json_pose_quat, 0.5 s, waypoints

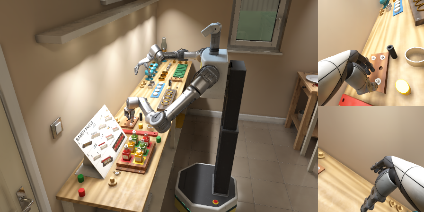R 625 -252 1149, 0 0 -100, 100 0 0, 104, tips 9 -10 133, 25 112 135, 7 113 135, -11 113 131. L 633 106 906, 0 0 -100, -61 80 0, 31, tips 15 -27 134, 26 -74 135, 7 -74 135, -11 -43 71. Base. Camera 76 1668 1915, 18 -86 -48, -98 -21 0
{"right": {"position": [0.625, -0.252, 1.149], "rotation": [0.001, -0.707, -0.707, 0.001], "gripper": 0.104, "thumb": [0.009, -0.010, 0.133], "index": [0.025, 0.112, 0.135], "middle": [0.007, 0.113, 0.135], "ring": [-0.011, 0.113, 0.131]}, "left": {"position": [0.633, 0.106, 0.906], "rotation": [0.002, -0.320, 0.948, 0.001], "gripper": 0.031, "thumb": [0.015, -0.027, 0.134], "index": [0.026, -0.074, 0.135], "middle": [0.007, -0.074, 0.135], "ring": [-0.011, -0.043, 0.071]}, "base": [0.000, 0.000, 0.000]}

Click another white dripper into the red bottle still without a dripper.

{"right": {"position": [0.625, -0.253, 1.149]}, "left": {"position": [0.634, 0.108, 0.902], "thumb": [0.015, -0.028, 0.134], "middle": [0.007, -0.073, 0.135], "ring": [-0.011, -0.044, 0.070]}}
